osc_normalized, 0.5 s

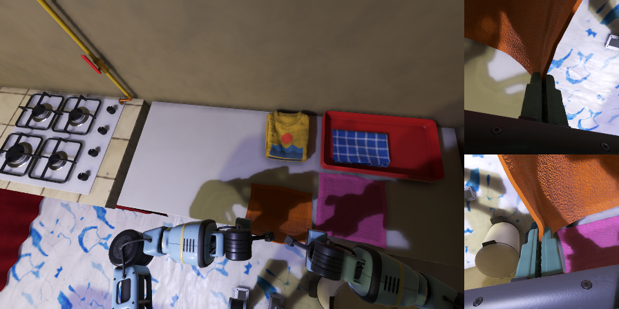R 450 -121 91, 15 0 -99, 99 0 15, 3. L 452 101 91, 15 0 -99, -99 0 -15, 3. Base. Camera 450 56 898, 33 15 -93, 15 -98 -11

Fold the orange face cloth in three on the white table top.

[-0.001, 0.001, 0.024, 0.004, 0.105, 0.000, 0.94, 0.002, -0.004, 0.026, -0.003, 0.094, 0.000, 0.94, 0.000, 0.000, 0.000]
